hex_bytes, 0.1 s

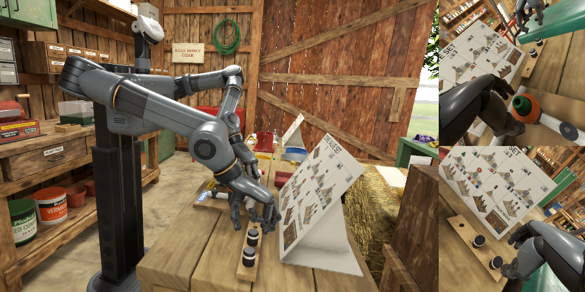R 87 315 517, 0 100 0, 100 0 3, 45, tips 16 16 124, 26 77 125, 6 77 125, -13 40 67. L 95 342 846, -1 100 0, -66 0 75, 63, tips 17 -9 124, 27 -88 125, 6 -88 124, -13 -40 67. Base. Camera 431, 1 25 97, 100 -4 0

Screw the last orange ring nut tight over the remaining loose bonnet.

8008008008008008008928008008008008008008008008008008008008288108028008008004F27F78117FF800800800800800800800800800800800800
